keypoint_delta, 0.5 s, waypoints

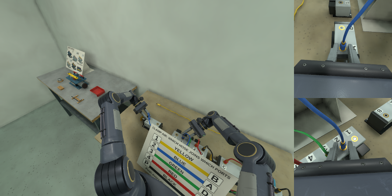R 259 713 389, -75 62 -23, -33 -6 94, 26. L 9 719 558, 64 55 -54, -65 0 -76, 25. Base. Camera 795, 0 68 74, 100 0 0

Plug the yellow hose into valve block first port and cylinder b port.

R536455509524526508523526508 L489455524483531517483529517 B500500500
